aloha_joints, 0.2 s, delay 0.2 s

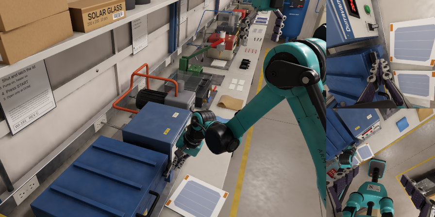R joints -19 34 61 0 90 19, 592 15 1527, 0 0 -100, 0 -100 0, 116. L joints 6 43 151 -13 74 -49, 595 297 1069, 24 24 -94, -66 -67 -34, 0. Torso joints 390. Camera -38 615 1779, 78 -32 -53, -38 -93 1
[0.111, 0.744, 2.628, -0.223, 1.294, -0.864, 0.00, -0.331, 0.602, 1.069, -0.001, 1.570, 0.331, 1.00, 0.390]

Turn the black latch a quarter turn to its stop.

[0.112, 0.434, 2.553, -0.227, 1.294, -0.865, 0.32, -0.331, 0.599, 1.071, -0.002, 1.570, 0.332, 1.00, 0.390]
